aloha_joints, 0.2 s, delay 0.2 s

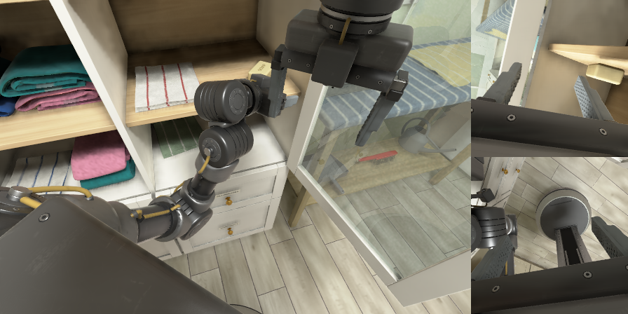R joints 154 -7 -116 98 -39 57 -152, 383 55 443, 0 0 -100, 0 -100 0, 110. L joints 32 3 -20 133 35 -95 161, 591 175 324, 90 -22 -38, 21 97 -6, 75. Torso joints 633. Camera 118 37 644, 58 31 -76, 48 -88 0
[0.550, 0.052, -0.348, 2.320, 0.615, -1.665, 2.813, 0.68, 2.689, -0.130, -2.029, 1.712, -0.680, 1.000, -2.654, 1.00, 0.633]

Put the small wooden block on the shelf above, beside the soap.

[0.526, 0.048, -0.355, 2.325, 0.616, -1.634, 2.797, 0.86, 2.690, -0.130, -2.028, 1.712, -0.680, 1.000, -2.654, 1.00, 0.633]
